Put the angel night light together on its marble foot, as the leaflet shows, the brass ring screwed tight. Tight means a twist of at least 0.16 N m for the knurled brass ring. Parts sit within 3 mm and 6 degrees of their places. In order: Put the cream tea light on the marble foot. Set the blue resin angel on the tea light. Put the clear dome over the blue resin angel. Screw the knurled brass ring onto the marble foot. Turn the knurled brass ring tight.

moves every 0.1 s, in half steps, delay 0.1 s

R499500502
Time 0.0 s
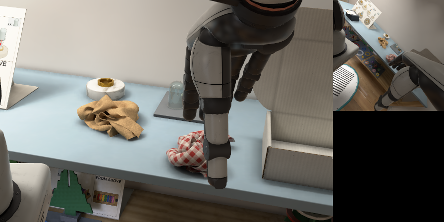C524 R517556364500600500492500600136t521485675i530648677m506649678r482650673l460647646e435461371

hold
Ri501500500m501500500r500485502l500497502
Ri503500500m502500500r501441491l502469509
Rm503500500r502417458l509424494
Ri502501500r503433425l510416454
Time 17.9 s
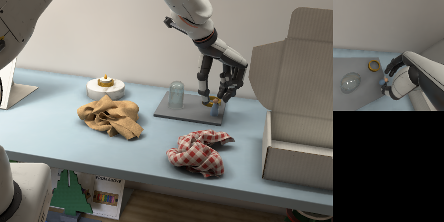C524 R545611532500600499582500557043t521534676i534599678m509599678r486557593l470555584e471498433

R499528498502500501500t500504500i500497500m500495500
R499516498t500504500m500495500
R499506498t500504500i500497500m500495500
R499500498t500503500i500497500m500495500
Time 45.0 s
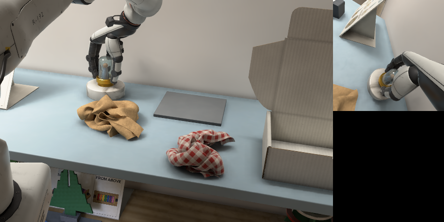C524 R461611566500600499428500570052t521530677i534603678m509603678r485561579l469559572e458522453

R499498496502562499500
R499498496502558499500t501512498
R499498496501554498500
R501498496499552496500t501510498m500494499
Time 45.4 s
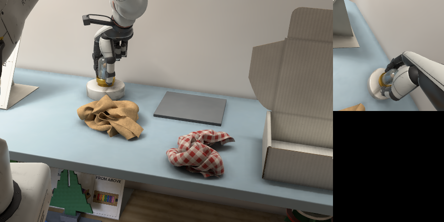C524 R460611566499600500465500594052t521530677i534603678m509604678r485561579l469559572e453506447

R501498496501546496500
R501498496501540496500
R499498498501536498500t501511498m500493498
R499498498499532498500
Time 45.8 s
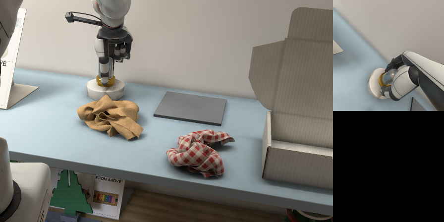C524 R460611566499600500498500600052t522530676i534604678m509604678r485561579l469559572e448499444

R499498496499532498500t501513498i499491498
R499500496499532498500
R499498498499532498500
R499498498499534498500
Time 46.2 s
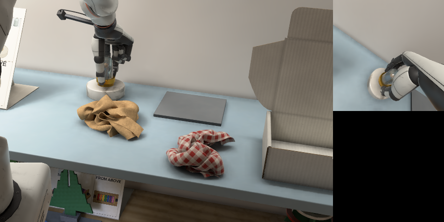C524 R460611566499600500522500597052t522531676i534604678m509604678r485561579l469559572e444497443

R499500496499534498500
R499500496499534498500
R501500498499534498500
R499500498499546498500
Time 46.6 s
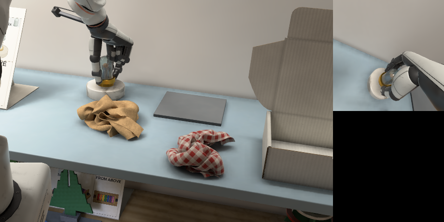C524 R460611566499600500547500588052t522531677i534604678m509604678r485561579l469559572e441497443

R499500498499566498500
R501500496497578495500
R501500498497578495500
R501500498497576497500t500510498i498493499m500495499
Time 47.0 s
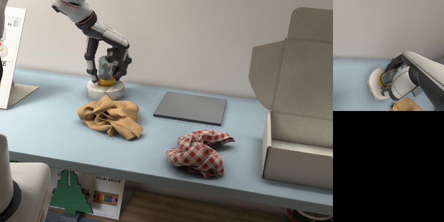C524 R460611566499600501583501556052t522530677i534603678m509604678r485561579l469559572e435503447

R501500496497562497500t500504500i499498500m500498500
R501500496497540497500t499500500i500501500m500501500
R501500496499510498500t500499500i501502500m500502500
R501500496498480499500i500502500m500503500
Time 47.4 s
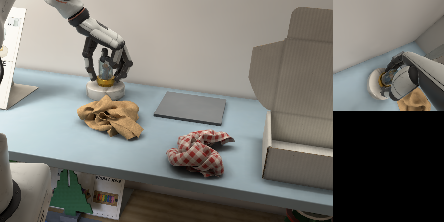C524 R460611566500600500598500520055t522528677i534604678m509604678r485561579l469559572e431516455

R501498498500452500500t500499500i500502500m500503500
R501498498500434500500t499496500i500504500m500504500r500499501l500499501
R501496496502426501500t499495500i500503500m500502500r500500505l501497504
R501494498501424502500t499497500m500501500r500498505l502496506
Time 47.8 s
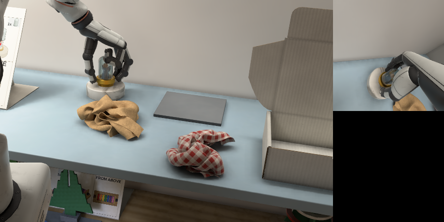C524 R461611566501600499583500555061t522525677i534608678m509608678r485560580l468559573e433507450

R501494498501426502500r500498509l501498507
R502496499503442503500
R502496499503458503500i499500500r500501505l501500503
R502494499503466503500r500500503l501500502
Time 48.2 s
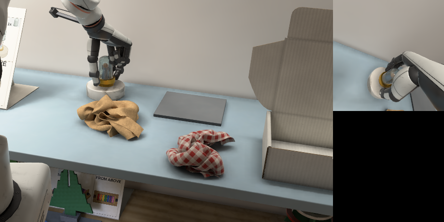C524 R460611566501600499548501588064t522523677i534609678m509609678r486558590l469556581e439499445

R502494499501466502500r500500503l501500503
R502496499501466502500r500499502
R502498501501466502500r500499502l500500502
R502498499501468502500
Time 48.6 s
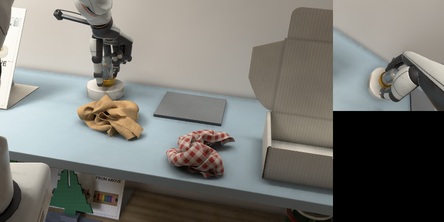C524 R460611565501600499524501597064t521523677i533609678m509609678r486558593l470556584e443497443

R502496499501468502500
R500496500501468502500
R500496500501468502500
R502498501501466502500
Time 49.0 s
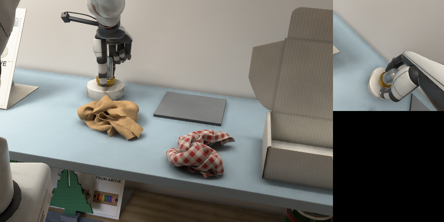C524 R460611566501600499499501600064t521523677i533609678m509609678r486557594l469555585e446499443

R502496501501458502500
R500498500501452502500
R500496500501448502500
R500496500501444502500
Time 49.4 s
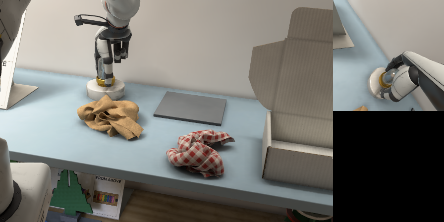C524 R460611566501600500467501594064t521523677i533609678m509609678r486557594l469555585e451503445

R500496500501442504500
R500498500499440504500
R501498498499446502500t500506500i500495500m500495500
R499500498499456502500
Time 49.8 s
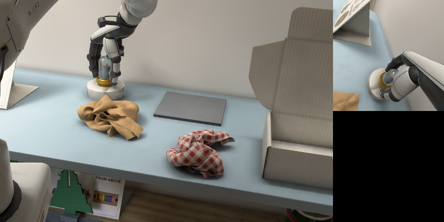C524 R461611566501600500430501572064t521524677i533609678m509609678r486557594l469556585e456515450

R499498498499476504500t500505500i500495500m500495500
R501498498497506503500i500499500m500499500
R501498498499532502500t500507498i500497499m500498499r500500497l501500498
R501498496500550500500t501513498i500495499m500495499r500500496l501501496
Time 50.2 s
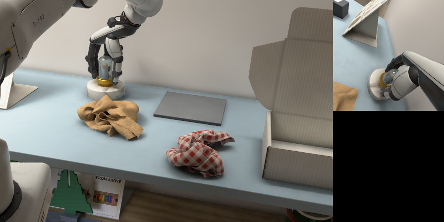C524 R461611566500600500425500566055t522528677i533604678m509604678r486557594l469555585e458524453

R501496496501560498500t501513497i499494499m499494498r500500496
R499496498501562498500t501513498i499492499m499493498r500500496l501501496
R499496498502558499500m500492498r500500496l501501497
R501496498501554496500r500501496l501501497
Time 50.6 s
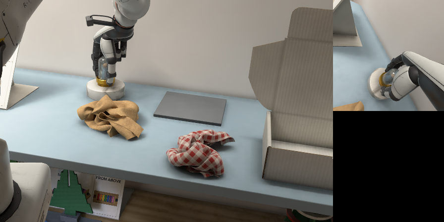C524 R460611566499600499459500591052t522530676i534604678m508604677r486557588l470557579e454508447

R501498498501552496500r500501496l500501497
R499498498501542496500
R499496496501536498500t500512498r500501496l500501497
R499498498499532498500
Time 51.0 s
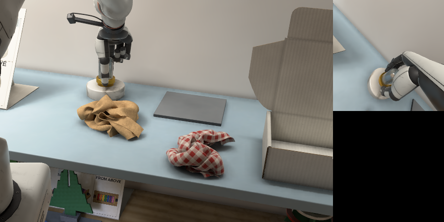C524 R460611566499600500494500600052t522530676i534604678m509604678r486558584l470558576e449500444

R501498498499530498500r500501497l500501497
R499498498499532498500r499502498
R499498496501532498500
R499498496501532496500
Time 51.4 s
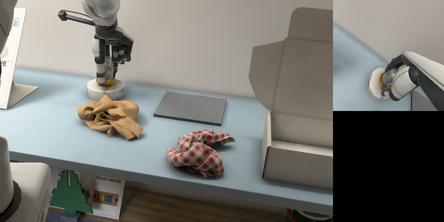C524 R460611566499600500519501598052t522530676i534604678m509604678r486560580l469559573e445498443

R499498498499532498500r500502499
R499498498499534498500
R499498498499534498500
R501498496499536498500
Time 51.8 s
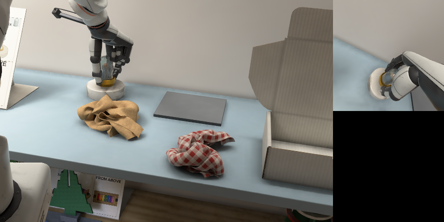C524 R460611566499600501543500590052t522530676i534604678m509604678r486561580l469559572e441497443

R501498496497552497500
R501498498497570497500
R499500498499578498500
R501500498499580498500
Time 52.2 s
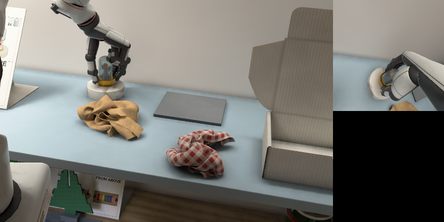C524 R460611566499600501577501564052t522530676i534604678m509604678r486561580l469559572e436501446

R501500496497572497500t500508499i499495499m500496499
R501500496497554497500t500502500i500499500m500499500
R501500496497536497500t500500499i500501500m500501500
R499498496496516499500t500500499i500502500m500502500
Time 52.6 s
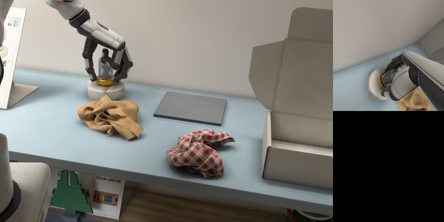C524 R461611566500600501598500522054t522528677i534604678m509603678r486561580l469559572e431514454

R499500496498504499500t500499500i500503500m500503500
Rt500498500i500503500m500503500
R501498498t500497500i500504500m500503500
Rt500497500i500502500r500499502l500499502
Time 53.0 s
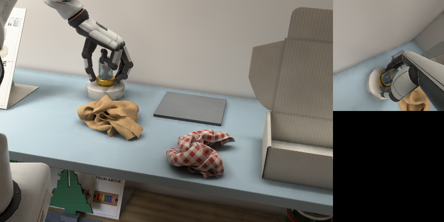C524 R461611566500600500598500518060t522526676i534607678m509607678r486561580l469559572e431518455

R501498498500496500500t499498500m500502500r500497508l501496504
R501498498500484500500r500498505l500499506
R501496498500466500500r500496506l501499504
R501496498500446500500r500497505
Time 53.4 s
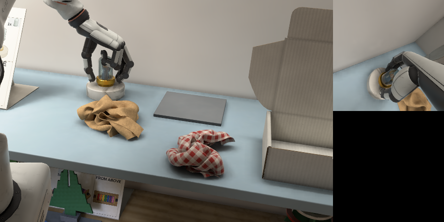C524 R461611566500600500597500526064t522524676i534609678m509609678r486559586l469557578e431516455

R499496498501430502500l500500502
R499496496501426502500r500500503l500500502
R501496496501426502500r500500502l500500502
R501498498503432503500r500501502l501500502
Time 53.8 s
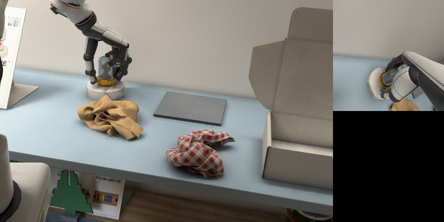C524 R460611566501600498571500570064t522524676i534609678m509609678r486556591l469557580e435503448

R502496499503446503500r500501502l501500502
R503496497503462503500l500500502
R501496498501466502500l500500502
R501498498501466502500l500499502
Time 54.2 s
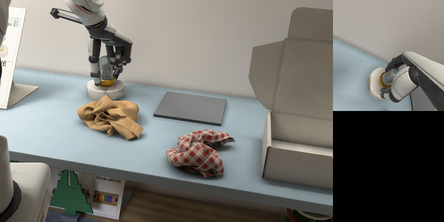C524 R460611566501600499540500592064t521524676i534609678m509609678r486557593l469557583e440498444

R502496499501468502500
R504496499501468502500l501499501
R502496499501468502500
R502498499501468502500
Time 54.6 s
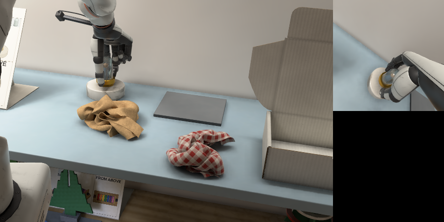C524 R461611566501600499516501599064t522524676i534609678m509609678r486557593l470555585e444498443

R501498498501468502500
R501498498501468502500
R501498498501466502500
R500498500501458504500
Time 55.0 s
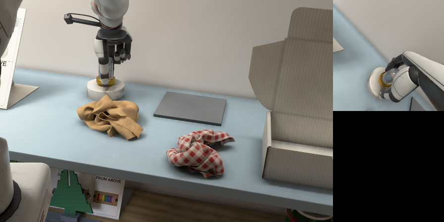C524 R461611566502600500491500600064t521524676i534609678m509609678r486557594l470555585e448499444

R500498500499450504500
R500498500501446502500
R501496498501444502500
R501498498501440504500
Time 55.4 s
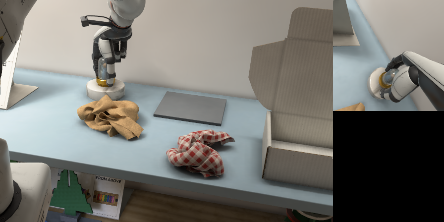C524 R461611566502600500455501589064t521524676i534609678m509609678r486557594l470555585e453505446

R500498500499440504500t500501500i499499500m500499500
R501500498499448504500t500505500i499495500m500495500
R499500498499460504500i500495500
R499500496499486502500t500504500i500495500m500495500
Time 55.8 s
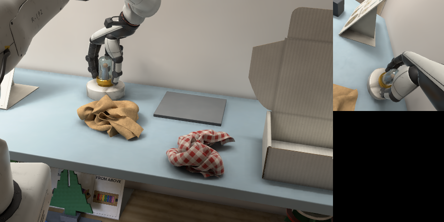C524 R461611566501600501423500564058t522527676i533606678m509606678r486557594l470555585e458521452

R499498496498514501500t500499500i500499500m499500500
R499496498498538501500t500504499i500497499m500498499r500500499l500500499
R501498498500556500500t501510499i499495499m500495499r500500496l500500496
R501496496502564499500t501513498i499494499m500493498l501501496
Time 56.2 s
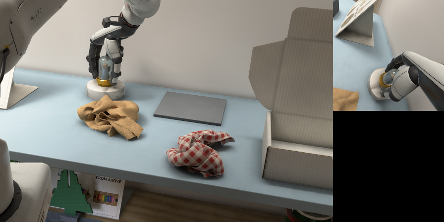C524 R460611566500600499433501574054t521528676i534604678m509605678r486557593l470555584e458520452

R501496496502562499500r500500496l501501496
R501496498501556498500t500512498i499492499m500492498r500500496l501501496
R501496498501552498500r500500496
R501498496501550496500r500501496l500501497
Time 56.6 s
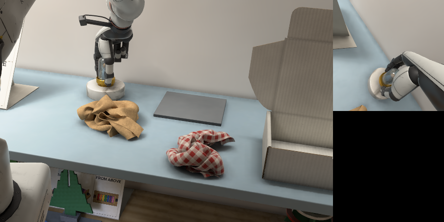C524 R460611566499600499472500596052t522530676i534604678m509605678r486557587l470557578e452505446

R501496496501542496500r500501496l500501497
R501496498501534496500
R501498498501532498500r499501497l500501497
R501496498499532498500
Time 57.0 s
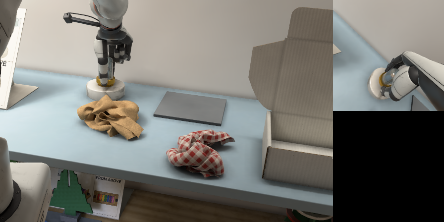C524 R460611566499600500503500600052t522530676i534604678m509604678r486558583l470558575e447499444

R499498496499530498500r499502498l500501498
R499498496499532498500
R499498496501534498500
R499498496499534498500r500502499
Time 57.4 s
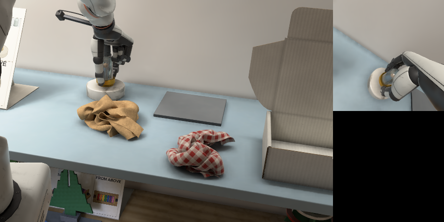C524 R460611566499600500527500596052t522530676i534604678m509604678r486559580l469559573e444498443

R499498496499534498500
R501498498499534498500
R501498496499540498500
R501498496499558498500
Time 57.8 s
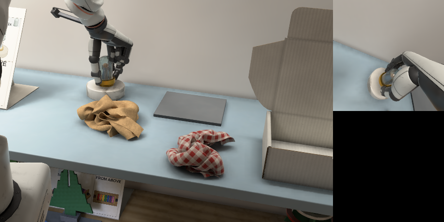C524 R460611566499600500551500586052t522530676i534604678m509604678r486561580l469559572e440498444

R501498496499574498500
R501498498499578498500
R501500498497578497500
R501500496497566497500t500506499i500496499m500497499
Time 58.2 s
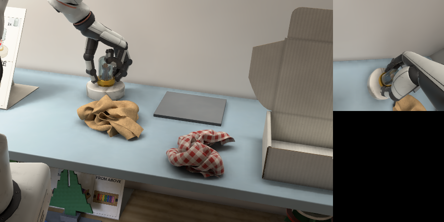C524 R461611566499600501588500548052t522529676i534603678m509603678r486561580l469559572e434505449

R499500496497548497500t500501500i500501500m500501500
Rt501500500i500502500m500502500
R499500496498492499500t500499500i500503500m500503500
R501498496500462500500t500499500i500503500m500503500
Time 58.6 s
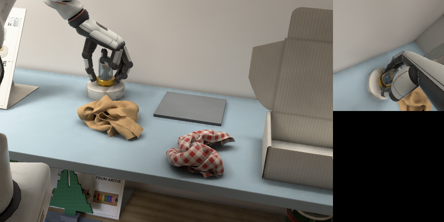C524 R460611566500600500598500522056t522528677i534605678m509605678r486561580l469559572e431517455

R501498496499438502500t499498500i500503500m500503500
R499498498499426502500t499497500i500503500
R501496498501424502500r500499502l500499502
R499496498501424502500m500501500r500498506l501496504
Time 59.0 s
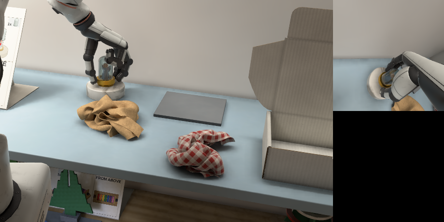C524 R460612566501600499578500563062t522525677i534608678m509608678r486561580l469559572e434506449

R501496496503436503500r500498505l501498507
R501496498503452503500r500498508l501499504
R501496498503464503500r500499507l500500503
R501496498503466503500r500499507l500500502
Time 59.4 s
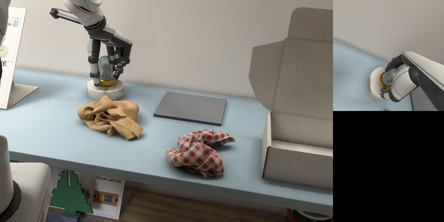C524 R460612566501600499544501590064t522524677i534609678m509609678r486558588l469556579e439499444

R501496498501466502500r500500503l500500502
R502496499501466502500r500500502l501500502
R502498499501468502500l501500502
R502498499501468502500l501500503
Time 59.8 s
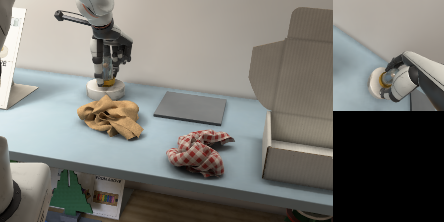C524 R460611566501600499520501598064t522524677i534609678m509609678r486557593l470556582e443498443

R501496498501468502500
R500496500501468502500
R502498499501468502500
R502498501501462502500
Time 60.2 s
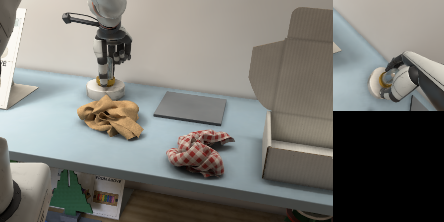C524 R460612566501600499496501600064t522524677i534609678m509609678r486557594l470556584e447499444

R500496500501454502500
R500498500501450502500
R500496500501448502500
R502498499501444504500
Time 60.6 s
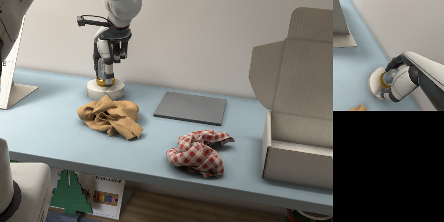C524 R460611566502600499462501592064t522524677i534609678m509609678r486557594l470556584e452504446

R501498498501440504500
R501500498501440504500t500503500i499497500m500497500
R500498500499450502500t500505500i499495500m500495500
R501498498499466502500i500495500
